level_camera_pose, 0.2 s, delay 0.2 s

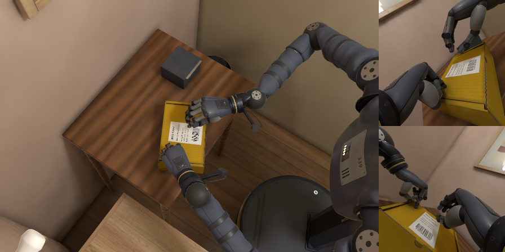R 48 1124 523, -70 68 -20, -66 -73 -15, 11, tips 15 34 124, 21 60 125, 4 60 125, -13 61 122, -28 63 109. L -16 1178 442, -24 86 45, 40 51 -76, 0, tips 21 -44 80, 18 -47 124, 6 -44 75, -10 -40 67, -23 -38 59. Base. Camera 1264, 3 91 42, 100 -3 0
R512781381430568480434427485011t500500500i500500500m500500500r500500500l500500500 L496794361476586545540551424000t500500500i500500500m500500500r500500500l500500500 B500500500

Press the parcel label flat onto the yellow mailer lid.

R504782380438573470434431470012t500499500l500501500 L496796361477587544540550423000i499498501
